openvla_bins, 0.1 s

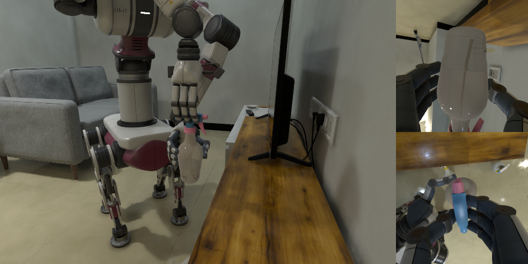R -25 -47 664, 0 96 28, -28 27 -92, 8, tips 0 -14 145, 23 12 146, 0 12 147, -23 13 146. L -25 69 706, 15 57 -81, 99 -4 15, 65, tips 0 42 144, 23 -37 146, 0 -40 147, -23 -38 147. Camera 404, 0 -96 -28

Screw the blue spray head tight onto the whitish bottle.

128 128 128 128 146 133 0 128 128 128 128 128 128 128 128 128 128 128 128 128 128 128 128 128 128 101 128 128 128 128 128 128 128 128 128 128 128 128
